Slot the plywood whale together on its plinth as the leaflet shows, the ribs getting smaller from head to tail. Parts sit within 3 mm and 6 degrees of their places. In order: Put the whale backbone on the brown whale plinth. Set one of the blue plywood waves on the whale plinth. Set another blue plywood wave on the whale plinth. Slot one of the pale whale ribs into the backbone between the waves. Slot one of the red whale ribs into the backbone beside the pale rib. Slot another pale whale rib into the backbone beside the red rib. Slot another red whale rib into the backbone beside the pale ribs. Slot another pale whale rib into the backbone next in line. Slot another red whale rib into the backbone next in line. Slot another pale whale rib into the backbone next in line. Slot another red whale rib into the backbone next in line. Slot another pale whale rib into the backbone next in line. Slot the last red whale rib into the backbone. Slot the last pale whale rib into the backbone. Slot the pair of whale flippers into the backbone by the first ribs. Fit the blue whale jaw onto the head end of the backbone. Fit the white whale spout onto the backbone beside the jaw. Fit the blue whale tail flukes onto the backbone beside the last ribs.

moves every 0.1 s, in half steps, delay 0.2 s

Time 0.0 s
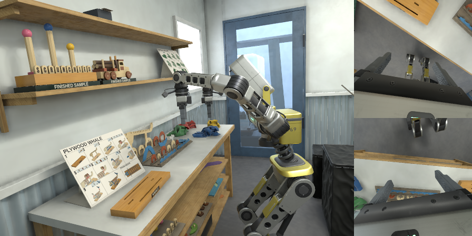C510 R547570634500600500491500400110e594528687 L504557541500600500509500600110e560517498

hold
R500496500 L500496500
R500486500e500486500 L500486500e500486500
R500474500e500472500 L500474500e500472500
R500462500e500462500 L500462500e500462500
R500454500e501458498 L500454500e499458502
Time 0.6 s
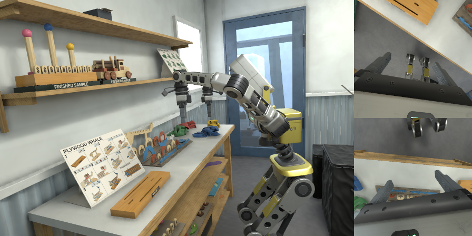C510 R547568634500600500491500400110e594527687 L504555541500600500509500600110e560516498

R500450500e501456498 L500450500e499456504
R500452500e501458498 L500452500e499458502
R500460500e500460500 L500458500e500460500
R500462500e500460500 L500462500e500460500
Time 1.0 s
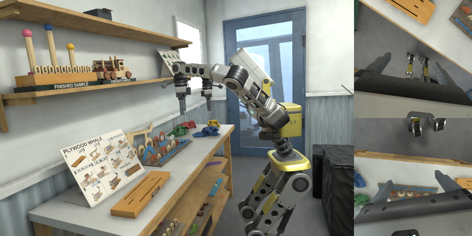C510 R547557634500600500491500400110e594518686 L504545541500600500509500600110e560507499

R500462500e500460500 L500462500e500460500
R500460500e500460500 L500460500e500460500
R500460500e500460500 L500460500e500460500
R500460500e500460500 L500460500e500460500
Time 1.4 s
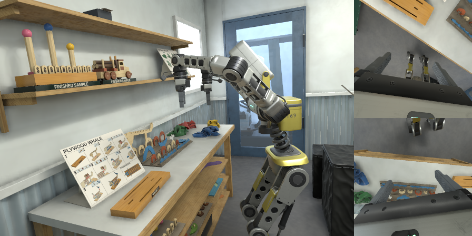C510 R547549634500600500491500400110e594509686 L504536541500600500509500600110e560499499

R500462500e499462502 L500462500e501460498
R500460500e499460502 L500460500e500460500
R500460500e500460500 L500460500e500460500
R500462500e500460500 L500462500e500460500
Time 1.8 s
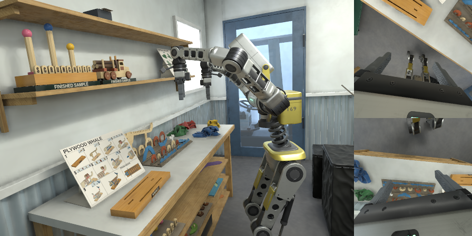C510 R547540634500600500491500400110e594500686 L504527541500600500509500600110e560490499

R500468500e499462502 L500468500e499462496
R500480500e499470502 L500480500e499468496
R500492500 L500492500
hold
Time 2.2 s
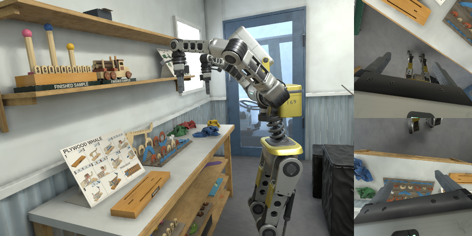C510 R547532634500600500491500400110e594491686 L504519541500600500509500600110e560481499

hold
hold
hold
L511504491
L525512481
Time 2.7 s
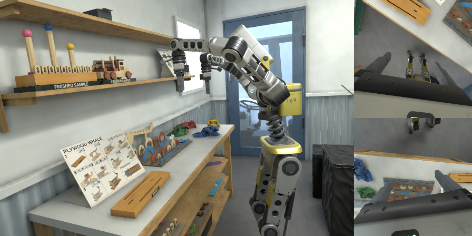C510 R547532634500600500491500400110e594490687 L504519541500600500509500600110e560479498

L543518466
L555524453
L569530443
L578534437e547530408
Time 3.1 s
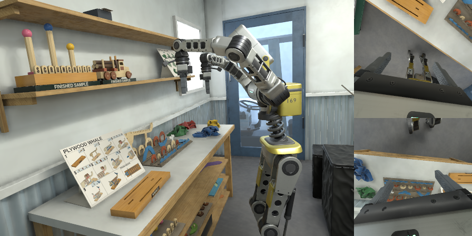C510 R547532634500600500491500400110e594490687 L509522537500600500509500600110e564479491

L580534436
L580534436e547554414
L580536436e548568419
L580536436e552574425
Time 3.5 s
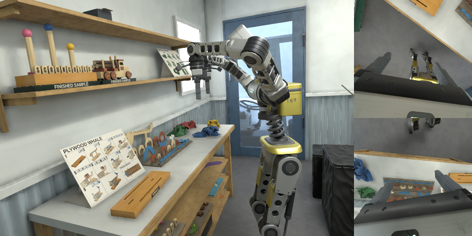C510 R547532634500600500491500400110e594490687 L525529524499600500509500600110e574485472

L580534436e550584432
L580532436
L572532442
L563528449
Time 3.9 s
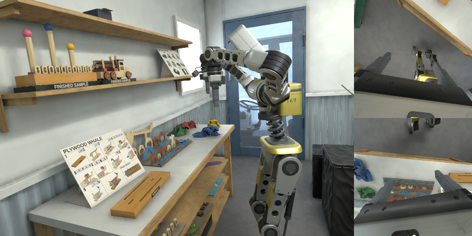C510 R547532634500600500491500400110e594490687 L542536510499600501509500600110e586502455

L549520461
L532512473
L516506484
hold
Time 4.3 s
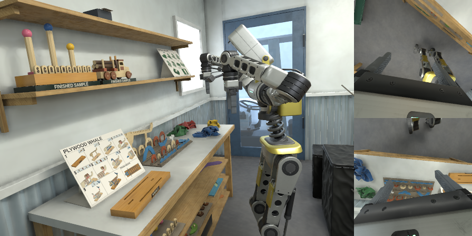C510 R547532634500600500491500400110e594490687 L556543499499600501509500600110e596519447

hold
hold
R500502500
R498506506498502499500
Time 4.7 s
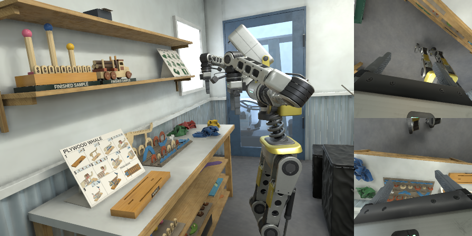C510 R547532634500600500491500400110e594490687 L558543497500600500509500600110e597522446

R494516513496506499500e498522514
R491526520496510501500e494538523
R488538530494516500500e496552530
R488548538492520499500e503562535
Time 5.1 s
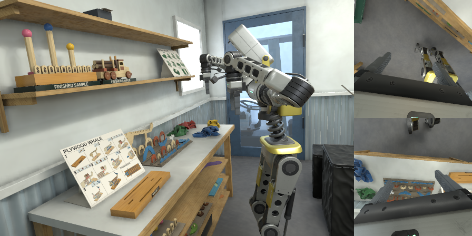C510 R546533635500600499489499401110e594492688 L558543497500600500509500600110e597522446

R489556547492526499500e511572537
R492564556494530500500e522576537
R498568565496534499500e531574533
R506570571499538497500e541572530
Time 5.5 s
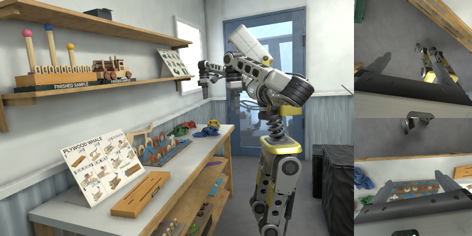C510 R544543643500600493474493404110e595505695 L558543497500600500509500600110e597522446

R513568576503540499500e550568527
R522562575505540497500e553554519
R525554571507538498500e554544516
R526546563509534499500
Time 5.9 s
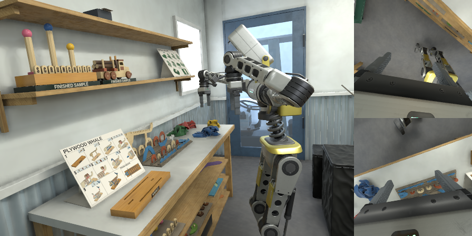C510 R544559658499600492449492415110e603521702 L558543497500600500509500600110e597522446

R527536553509526497500
R522524541507520498500
R513514525504512499500
R505506510
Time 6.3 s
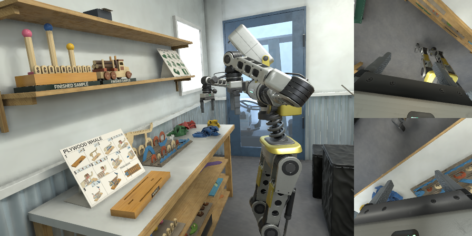C510 R550569672499600498429498430110e614528704 L558543497500600500509500600110e597522446

hold
hold
hold
B503500505
B510500516
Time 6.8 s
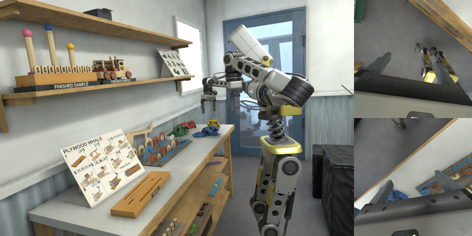C510 R552571676500600500425500434110e617528704 L558543497500600500509500600110e597522446

B518500529
R494502498 L498502499 B525501542
B532502553
R499500497 B538502561
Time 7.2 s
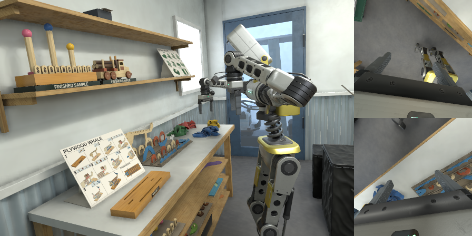C510 R544570672499600500428499430110e607528704 L558543495500600500504500600110e599522446

B542502568
L498500499 B544503573
L501500498 B545504575
Le506494502 B545503575
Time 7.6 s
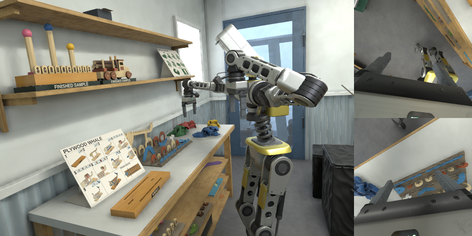C510 R511571656500600500442500419110e568528698 L557543484500600500487500599110e607522442

B544503572
B541503567
B536502559
B530501550
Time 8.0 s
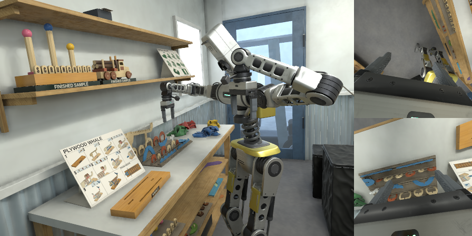C510 R476571627500600500462500408110e522529681 L560543469500600500465500594110e618521441

B523501539
B516501527
L500500500 B508500514
R503500503500502500500 L499500502
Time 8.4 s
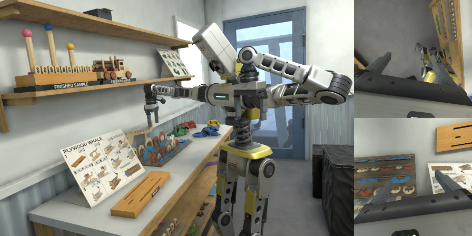C510 R456571603500600500476500403110e493529664 L563543460500600500450500587110e625521441

R503500505
R501500503500500500500
hold
hold
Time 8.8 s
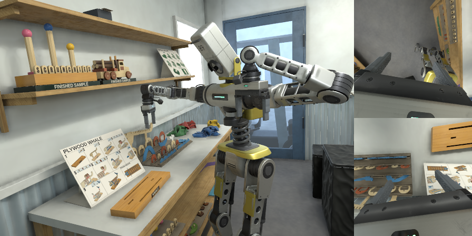C510 R454571599500600500478500402110e489529661 L564543459500600500448500586110e626521441

hold
R499500502500500500460
R497502509500506500460
R491502522500512500460
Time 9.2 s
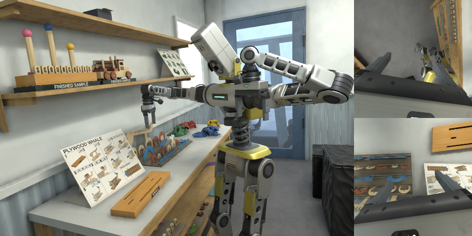C510 R454571599500600500478500402110e489529661 L564543459500600500448500586110e626521441

R484504537500520500460
R480510548500528500460
R476520560500534500487
R472526567500536500500
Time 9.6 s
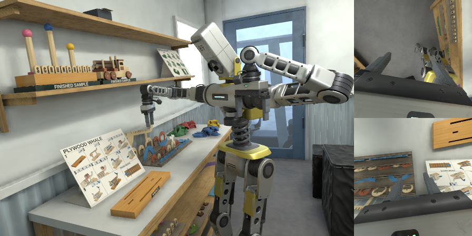C510 R452571604500600500470500405038e491529663 L564543459500600500448500586110e626521441

R471528568500538500500
R472526567500538500500
R470518566500538500500
R469508568502538501500
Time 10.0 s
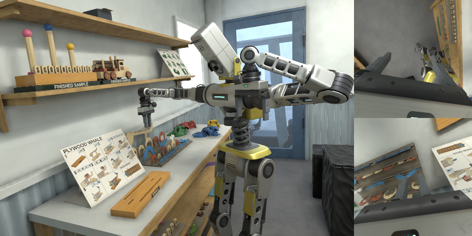C510 R446576617500600500446500416025e497531667 L564543459500600500448500586110e626521441

R471502568502538501500
R472502567500538500500
R472506567499538502500
R471510568501538503500
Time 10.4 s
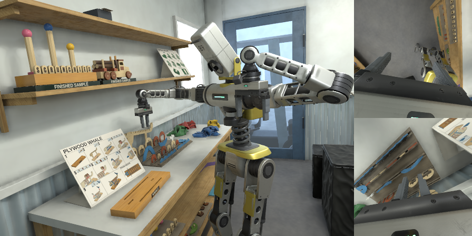C510 R439579632500600500424500435025e501531669 L564543459500600500448500586110e626521441

R471512568502538501500
R470514566500538500500
R470514566500538500500
R472516567500538500500
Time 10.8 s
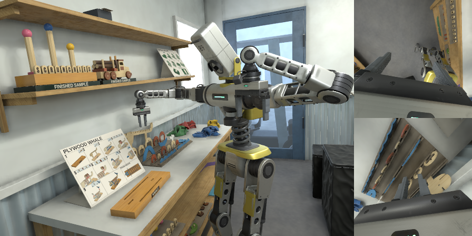C510 R433581647500600500409500460025e502531669 L564543459500600500448500586110e626521441

R472516567502538501500
R471514568502538501500
R471514568500538500500
R469516568500538500500
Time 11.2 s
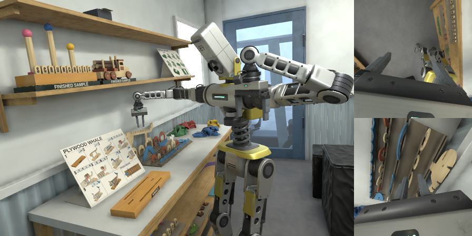C510 R427584661500600500401500488025e499531668 L564543459500600500448500586110e626521441

R470516566502538501500
R472516565502536501500
R478514554502530501500
R482512541502522501500
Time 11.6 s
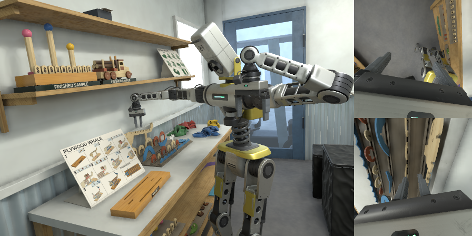C510 R420587676501600499401501517025e491531663 L564543459500600500448500586110e626521441

R483508532502518501500
R488506523500514500500
R494504513500508500500e454506443
R498502506e477504467
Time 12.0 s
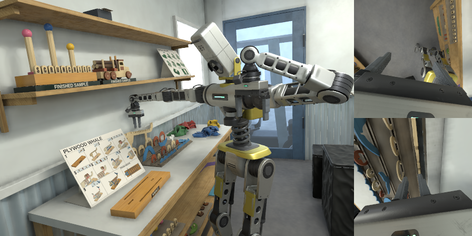C510 R416590686500600500406500535025e480532653 L564543459500600500448500586110e626521441

Re492504487
R499500502500500500500
hold
hold
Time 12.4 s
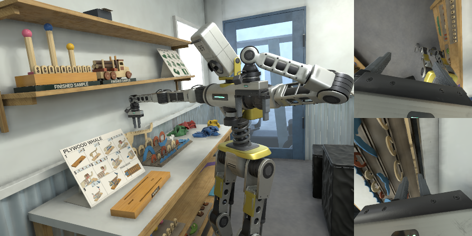C510 R416591687500600500408500538025e474533645 L564543459500600500448500586110e626521441

R501500498e525496533
R506502489
R511502487500502500500
R512500483
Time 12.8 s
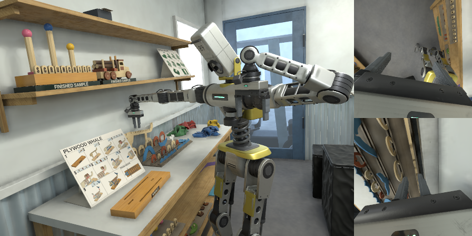C510 R415591687500600500407500538025e476533648 L564543459500600500448500586110e626521441

R516500470500502500500
R522502459
R523502461500502500500
R518502472
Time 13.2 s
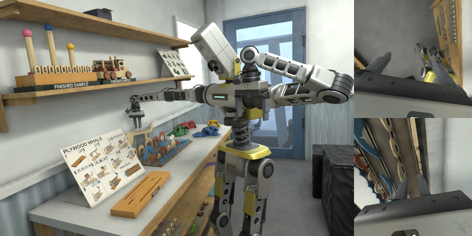C510 R418591683500600500408500539025e486532659 L564543459500600500448500586110e626521441

R509502484
R502500494498500499500
hold
hold
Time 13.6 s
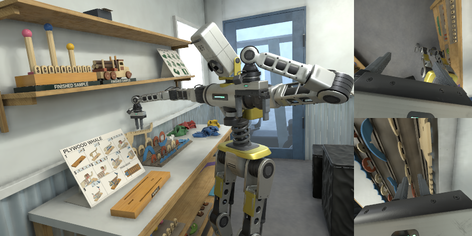C510 R422591677500600501408500540025e493531664 L564543459500600500448500586110e626521441

R500500500
R501500503
R503500505 B500500502
R503500505500502500500 L503500499 B500500504
R503500503 L504500499500498500500 B500500505
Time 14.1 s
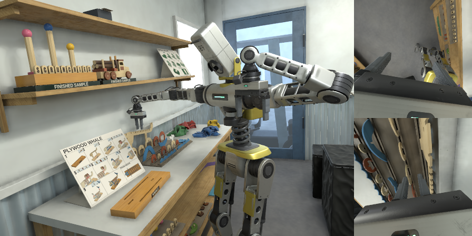C510 R422591677500600500408500540025e493531664 L564543459500600500448500586110e626521441

R506500506 L504500499 B500500506
R509500511500502500500 B500500508
R510500514 L502500501 B500500509
R510500514500504500500 L501502503500498500500 B500500511
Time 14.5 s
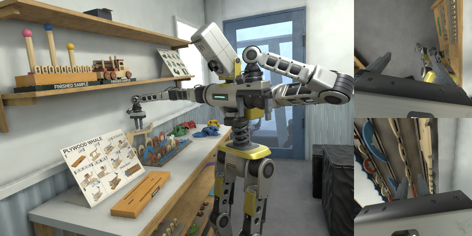C510 R421591676500600500408500540025e492531663 L566543459500600500446500584110e628522442

R513500517500504500500 B500500512
R516500522500504500500 B500500513
R519500525500504500500 B500500514
R520500528500504500500 L500500500500498500500 B500500515
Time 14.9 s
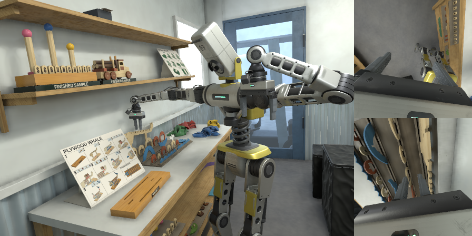C510 R420591674500600500408500539025e491531662 L569544459500600500443500582110e632522444

R522500530500506500500 B500500516
R524500531500506500500 B500500517
R525500533500506500500 L501500503 B500500519
R526500536500506500500 L501502503500498500500 B500500520
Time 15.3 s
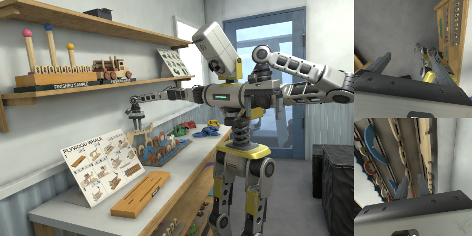C510 R419591673500600500408500538025e490530661 L574544459500600500439500579110e637522447

R529500539500508500500 B500500520
R531500540500508500500 B500500521
R532500544500508500500 B500500522
R532500544500508500500 B500500522
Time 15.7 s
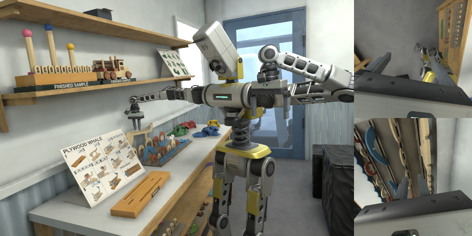C510 R418591672500600500407500538025e489530659 L580544459500600500433500575110e644522450

R533500547500508500500 B500500523
R535500547500508500500 L499500502 B500500523
R536500550500510500500e526502517 L499500502500498500500 B500500524
R536500550500510500500e530504516 B500500524
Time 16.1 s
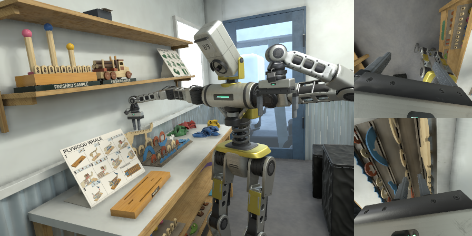C510 R418591671500600500407500537025e488528657 L587544460500600500429500570110e651522455

R536500550500510500500 B500500525
R538500550500510500500 B500500525
R538500552500510500500 B500500525
R538500552500510500500 B500500524
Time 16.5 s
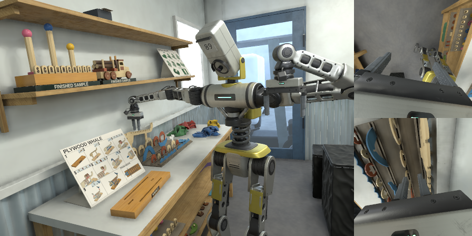C510 R417591670500600500407500537025e487529654 L594544461500600500423500564110e659522461

R539500553501508498500 B500500524
R539500553501510498500 B500500525
R538500552500510500500 B500500525
R536500552500510500500e525506513 B500500524
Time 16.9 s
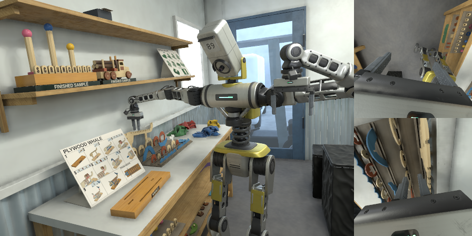C510 R417591670500600500407500537025e486528651 L602544463500600500419500558110e666522468

R538500552500510500500 B500500523
R538502550500510500500 B500500523
R538500550500508500500 B500500523
R536500550500508500500 B500500522
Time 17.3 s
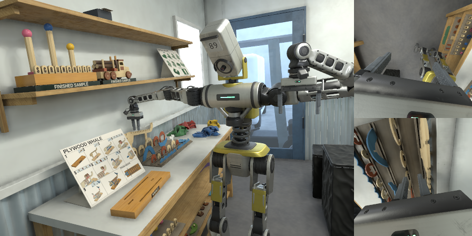C510 R417591670500600500407500537025e485528647 L609544465500600500414500552110e672522475

R534500549500510500500 B500500521
R533500547500510500500 L500500500500502500500 B500500521
R532500544500508500500 L501500498 B500500520
R532500544502508501500 B500500519
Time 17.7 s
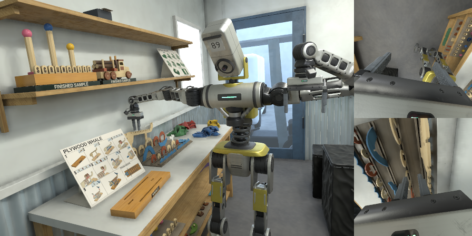C510 R418591671500600500407500537025e484528643 L615544468500600500411500546110e678522482

R532500544500508500500 B500500518
R531500542501508498500 B500500517
R527500538501506498500 L500498500500502500500 B500500515
R526500536500506500500 L501498498 B500500514
